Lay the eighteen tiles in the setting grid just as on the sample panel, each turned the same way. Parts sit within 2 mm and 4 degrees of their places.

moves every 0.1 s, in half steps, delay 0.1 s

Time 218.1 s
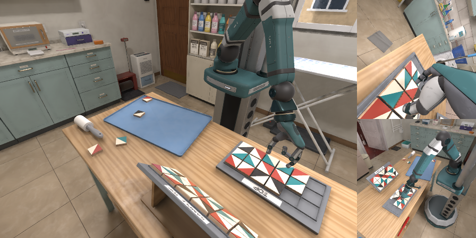C535 R588618359464592485565513425039t515509624i515584626m507544574e576493438

R398500554495514505500
R398500552495516505500
R398500552495518505500
R398500552495518505500
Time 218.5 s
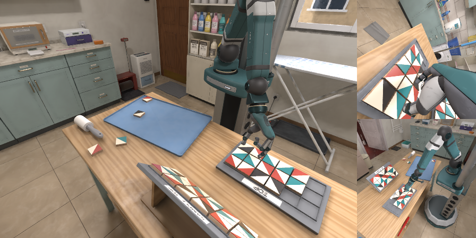C535 R568618371460590485556511418039t515509624i515584626m507544574e568489444

R396502554497520505500
R396500552497522505500
R396500552495522505500
R396500552495522505500
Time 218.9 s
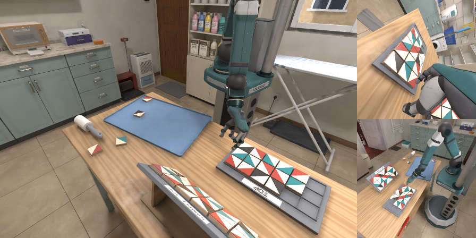C535 R547618382456589488543509410039t515509624i515584626m507544574e560486448

R396500554496524507500
R396502554496524507500
R396502554498526507500
R396500552498526507500
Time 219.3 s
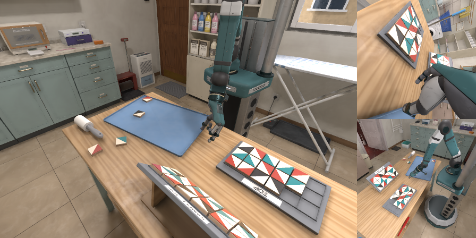C535 R524618395450586493525507403039t515509624i515584626m507544574e550485453

R394500555498526507500
R395502556498526507500
R397502558498526507500
R400500561498526507500
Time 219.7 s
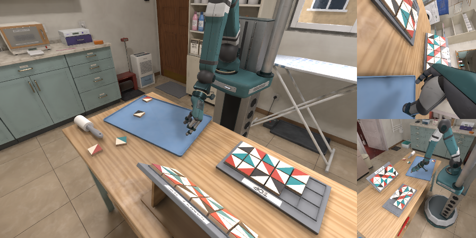C535 R506618405446584501508506401039t515509624i515584626m507544574e543486455

R404500567498526509500
R405500570498526509500
R405500572498526509500
R407500572500526506500
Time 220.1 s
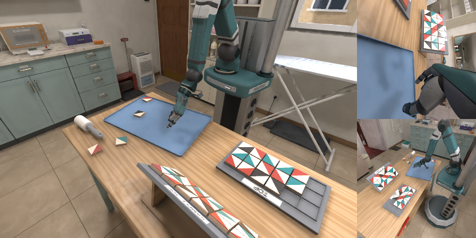C535 R484618420443581511487504401039t515509624i515584626m507544574e532487461

R409500571500526506500
R408502574500524508500
R408502574500524508500
R408500574500524508500
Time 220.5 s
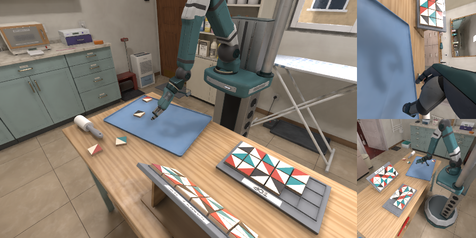C535 R468618433442579520471503404039t515509624i515584626m507544574e525489466

R410500573500522508500
R411502571502520508500
R422510564502518508500
R437514552502514506500
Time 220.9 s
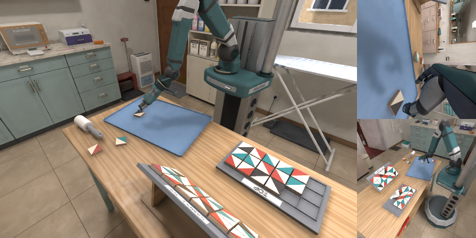C535 R450618448442576529456501410039t515509624i515584626m507544574e517492472

R463510530501508504500
hold
R497500505
hold
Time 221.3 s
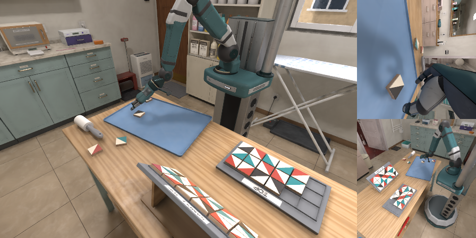C535 R442620455442575533450500413039t515509624i515584626m507544574e512495474

hold
hold
hold
R507518494499500498500
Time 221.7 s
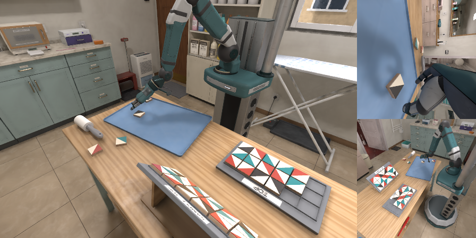C535 R441620456442574533450500413039t515509624i515584626m507544574e512495474

R514538490499498498500
R513552493499498498500
R505550497499500498500i500501500
R501532498t500508500i500493500m500500499
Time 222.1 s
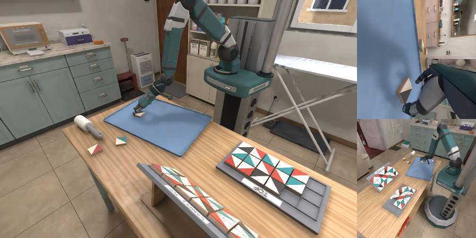C535 R444628455443575533451500413039t515509624i515584626m507544574e508500472

R501514498t500505500i500497500m499500500
R502502499501500502500i500497500
Rt500503500i500496500m500500501
R500500500501500502500t501510499i501487498m500500499
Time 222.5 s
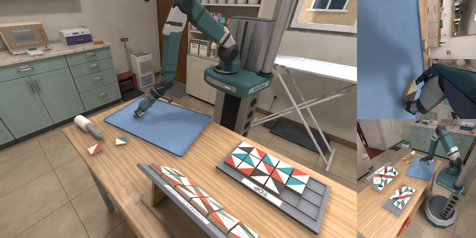C535 R444631454443575532451500413033t515514624i515580626m506544574e505503471

Rt500502500i500497500m501500500
Rt501508499i501492499m500500498
Rt501512498i501489498m500500497
R500500500499500498500t501509499i501491499
R498498501496506491500t500507499i500492499m500500497
R496496501489514482500t500505499i500494499m500500497
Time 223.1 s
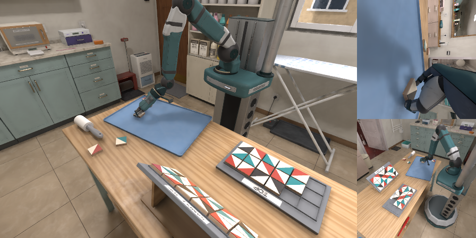C535 R444631454443575532451500413027t515517624i515576625m506544571e505503471

R494496502486520477500t500504500i500495500m500500497
R494498502484522477500t500503500i500497500
R496498499484524479500
R496496499484524479500t501502500i501498500m500500501
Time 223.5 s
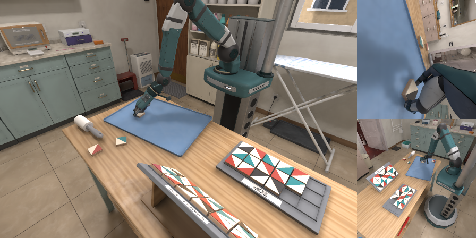C535 R443631455461587531438500421029t514516624i515576626m506544568e507500473

R494498502483524482500m500500502
R497498503483526484500m500500503
R497498503483526484500t500502500m500500503
R497498503484524488500t500504499
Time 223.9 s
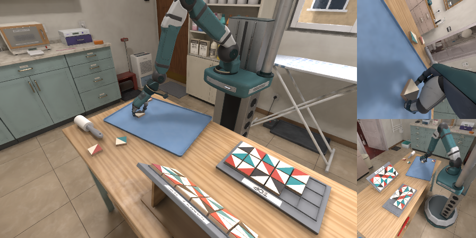C535 R443631454476594526426500432029t515516624i516576626m506544570e508500474

R496498501490514492500t500510499i500491499
R499492498t501517497i501484496m500500498
R507466494t502522496i502479495m500500497
R522444488500496500500t502519496i502481495m500500497
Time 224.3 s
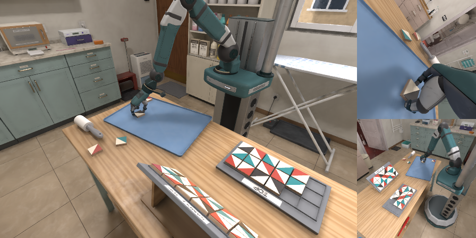C535 R443630454485597521419500441027t515517624i515576626m506544571e508499475

R550446470502488499500i502482496m500500497
R576464451501482498500t501518497m500500497
R588484440501478498500i502483497m500500497
R593496438501476498500t501517497i502484497m500500497
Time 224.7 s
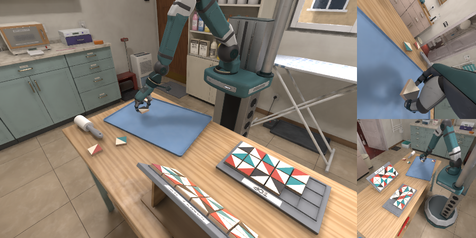C535 R455620447483597520425501434027t515517624i515575625m506544567e521489473

R595500438501474498500t501516497i502485497m500500497
R595500436501474498500t500515497i501486497m500501498
R596500433501472498500t500514498i501486498
R599502435501470498500i501487498m500501499
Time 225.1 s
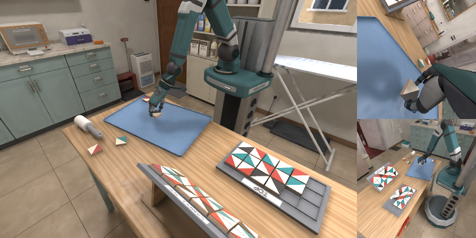C535 R472619436481596518437502423027t515518624i516575625m506544564e527486469

R599502435501470498500t501514498
R599502435501468498500t501513498
R598500433501468498500t501512498i501488498
R600500432501468498500
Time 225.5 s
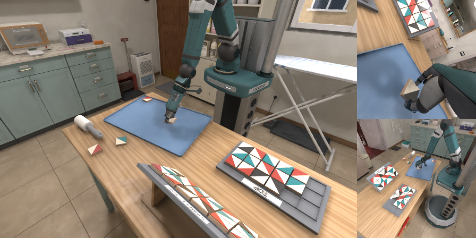C535 R494620421478596515458505409028t515518624i515575626m506545563e538484462

R601500434501466498500
R601502434501466498500
R601502434501466498500
R603502434501466498500
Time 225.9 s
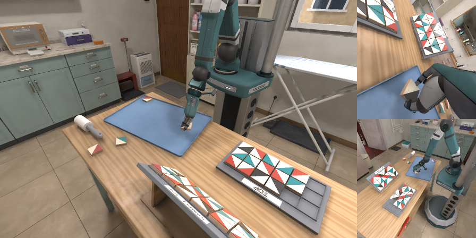C535 R511620410475596512478506403028t515518624i515575625m506545563e544484458

R603500436502466499500
R601500436502466499500
R603500436502468499500
R603502436501470498500
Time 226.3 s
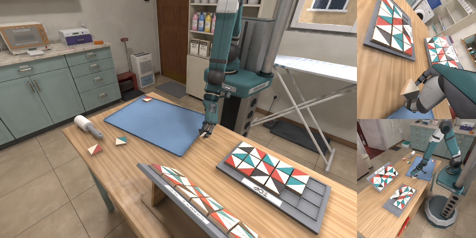C535 R530620397473596507502508400028t515518624i515575625m506545563e552484453

R603500436502470499500
R603500436502472499500
R603500436500472500500
R602502438500474500500
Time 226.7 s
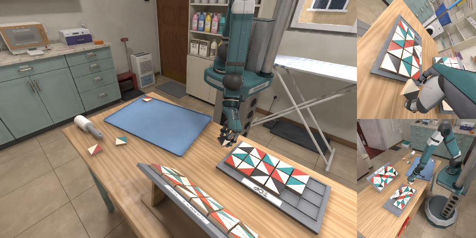C535 R550620383472596503524510403028t515518624i515575625m506545563e560486447

R602500438502474499500
R604500438502476499500
R604500438502478499500
R600502441502478499500
